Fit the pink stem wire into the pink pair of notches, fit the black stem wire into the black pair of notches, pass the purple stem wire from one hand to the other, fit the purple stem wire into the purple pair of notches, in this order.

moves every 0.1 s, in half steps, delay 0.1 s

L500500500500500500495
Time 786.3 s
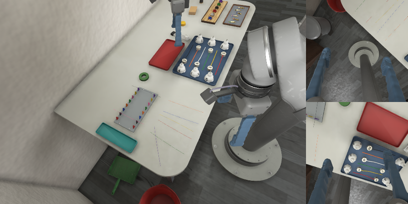C556 R513615414500600500498500600124e567565475 L542613303500600500497500600124e585563233

L490504503500502502500
L476512507500504506482
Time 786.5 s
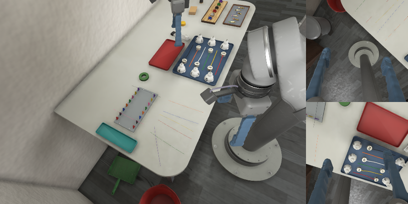C556 R513615414500600500498500600124e567565475 L542613303500600500497500600124e585563233

L453524516503508510500
L429536526505514516470
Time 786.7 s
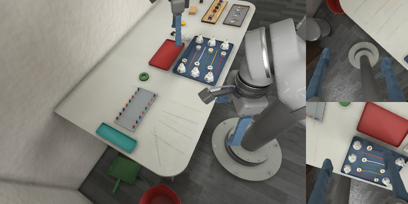C556 R513615414500600500498500600124e567565475 L540614304498600500499500600115e585563234

L410546533505518522500
L398554537505520524486e478586543
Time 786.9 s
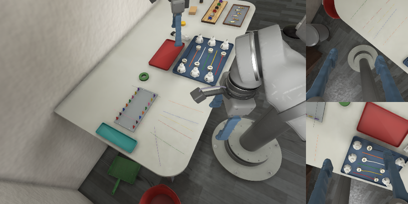C556 R513615414500600500498500600124e567565475 L534617306494600502503498600093e583567236

L390556540505520526500
L386556540507520528486
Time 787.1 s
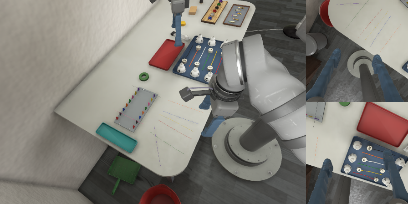C556 R513615414500600500498500600124e567565475 L525622309488599504509497600079e581573239

L386556540508520530500
L386556540508520530486
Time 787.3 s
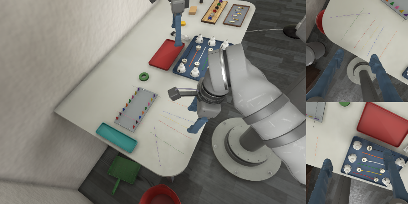C556 R513615414500600500498500600124e567565475 L516627313481598507515496599065e579580244

L386556540508522530500
L386556540506522530486
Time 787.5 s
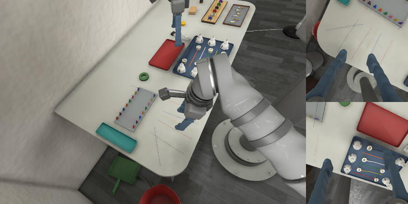C556 R513615414500600500498500600124e567565475 L506632316475596510521495598051e578587248

L386556540506522530500
L386556540506520530486
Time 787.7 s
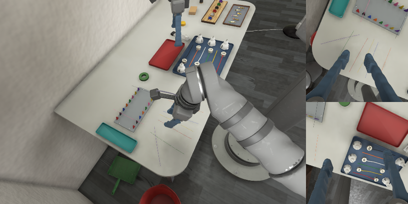C556 R513615414500600500498500600124e567565475 L497636319468594514528495596037e577592253

L386556540508520530500
L388556540508520530490
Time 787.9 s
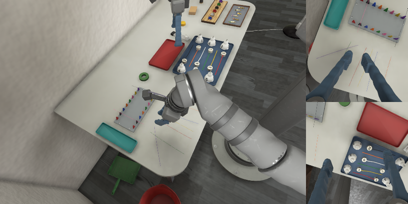C556 R513615414500600500498500600124e567565475 L487641323463591517534496594023e576596259

L392554538508520530500
L402552535505518528497
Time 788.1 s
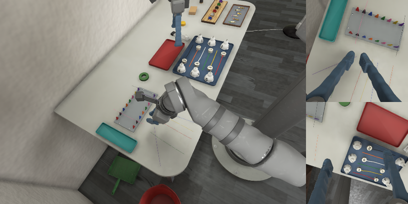C556 R513615414500600500498500600124e567565475 L478646326457588522540497592013e575599264

L421554528503514524500
L445554519503510518500
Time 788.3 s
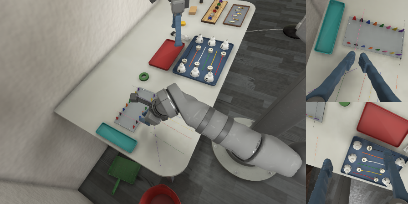C556 R513615414500600500498500600124e567565475 L470650329453584526545498589010e573601270

L467550512
L484542505
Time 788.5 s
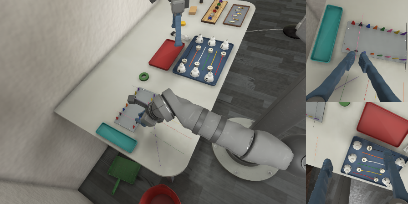C556 R513615414500600500498500600124e567565475 L465655330450582528547499588010e573602275

L494530502
hold
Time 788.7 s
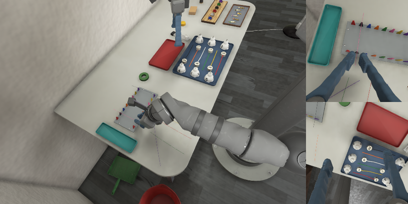C556 R513615414500600500498500600124e567565475 L464659331449581528548500588010e573603277

hold
hold
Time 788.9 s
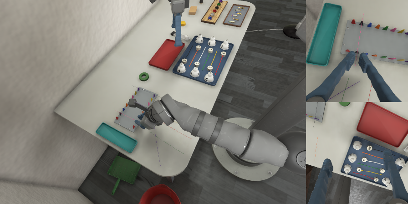C556 R513615414500600500498500600124e567565475 L464660331449581528548500588010e573604277

hold
L500516500
L500530502500498498500
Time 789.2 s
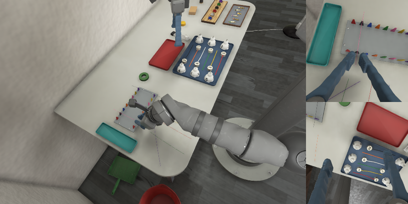C556 R513615414500600500498500600124e567565475 L464660331448581528548500588010e573604277

L502540502
L502536502
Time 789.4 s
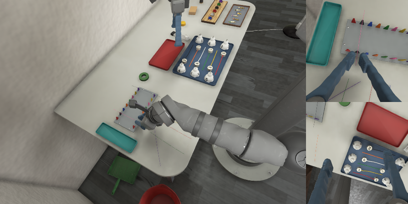C556 R513615414500600500498500600124e567565475 L464662331449581528547500588010e573605278

L502524500
L500512500
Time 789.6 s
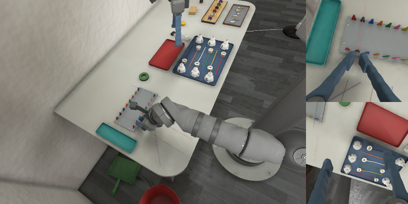C556 R513615414500600500498500600124e567565475 L464665331449581527547500588010e574606279

hold
L500502500498500500490
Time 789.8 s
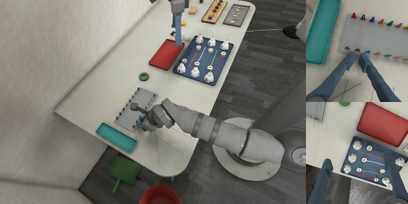C556 R513615414500600500498500600124e567565475 L464667331449581528547500588010e574606280

L500500500
hold
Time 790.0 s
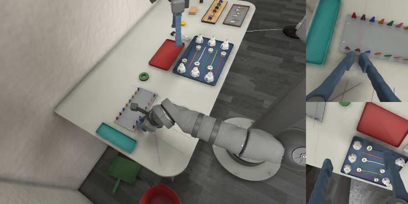C556 R513615414500600500498500600124e567565475 L464667331449581527547500588010e574606280

hold
hold
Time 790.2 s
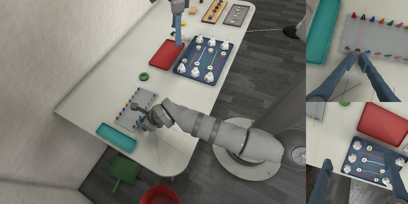C556 R513615414500600500498500600124e567565475 L464667331449582527547500588000e574606280

hold
hold
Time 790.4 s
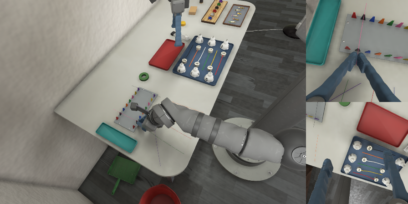C556 R513615414500600500498500600124e567565475 L464667331449582527547500588000e574606280

hold
L500484500
L502468504
L509458518
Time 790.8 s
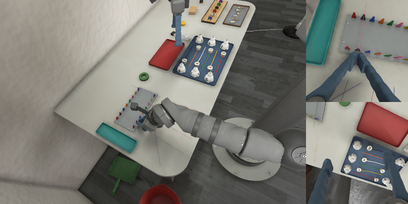C556 R513615414500600500498500600124e567565475 L464666331449582527547500588000e574606280

L520462537
L537476564
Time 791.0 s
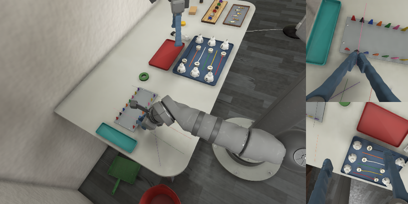C556 R513615414500600500498500600124e567565475 L465663332449582527547500588000e574605279

L551488585
L557496597
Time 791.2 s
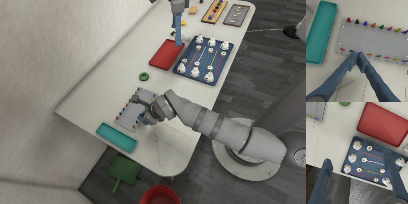C556 R513615414500600500498500600124e567565475 L467660336449582527547500588000e574606279

L555500595
L544508576e503512524
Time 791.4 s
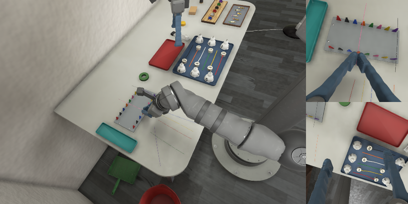C556 R513615414500600500498500600124e567565475 L472660344449582527547501588000e575608280

L531518550
L518524529
